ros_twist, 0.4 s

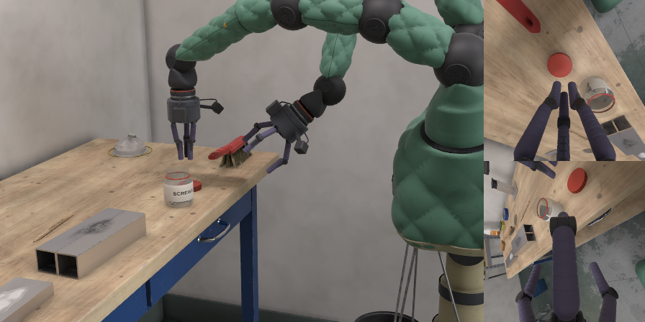R 509 145 121, 71 29 -64, 3 -92 -39, 102. L 699 115 99, -1 0 -100, -97 25 1, 14. Camera -55 1645 580, 35 -89 -28, -93 -36 -2

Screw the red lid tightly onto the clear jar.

right_twist: {linear: {x: 0.000, y: 0.000, z: 0.000}, angular: {x: 0.00, y: 0.00, z: 0.00}}
right_gripper: {position: 0.102}
left_twist: {linear: {x: 0.004, y: -0.018, z: -0.059}, angular: {x: 0.00, y: 0.00, z: 0.00}}
left_gripper: {position: 0.014}
